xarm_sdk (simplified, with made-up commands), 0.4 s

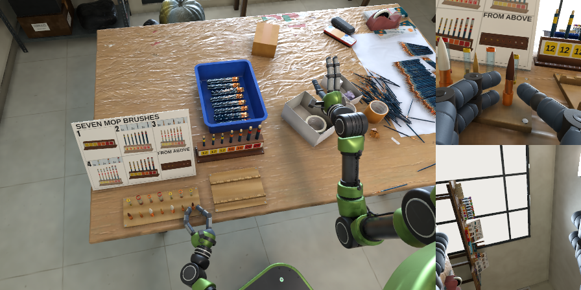R 598 -461 1160, 88 -41 26, -23 11 97, 126, tips 0 -75 146, 12 74 147, -12 74 147. L 543 122 793, 96 -27 0, -27 -96 0, 17, tips 0 18 146, 12 -16 147, -12 -16 147. Base. Camera 195 296 1912, 41 -32 -85, -57 -82 3
right.set_servo_cartesian([598.0, -461.5, 1159.6, 75.0, 0.0, 65.1])
right.set_gripper_position(850)
right.move_thumb(0.0, -74.9, 145.6)
right.move_index(11.5, 73.7, 146.7)
right.move_middle(-11.5, 73.7, 146.7)
left.set_servo_cartesian([543.0, 121.6, 793.4, 1.8, -89.9, 162.9])
left.set_gripper_position(116)
left.move_thumb(0.0, 17.9, 145.6)
left.move_index(11.5, -16.4, 146.6)
left.move_middle(-11.5, -16.4, 146.7)
base.move(0.0, 0.0, 0.0)

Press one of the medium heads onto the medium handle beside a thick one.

right.set_servo_cartesian([597.8, -461.5, 1159.8, 74.9, 0.1, 65.1])
right.move_thumb(0.0, -74.8, 145.6)
right.move_index(11.5, 73.6, 146.8)
right.move_middle(-11.5, 73.6, 146.8)
left.set_servo_cartesian([553.5, 118.3, 788.6, 136.7, -90.0, 27.9])
left.set_gripper_position(117)
left.move_thumb(0.0, 18.0, 145.6)
left.move_index(11.5, -15.6, 146.5)
left.move_middle(-11.5, -16.5, 146.6)
base.move(-0.1, 0.1, 0.0)
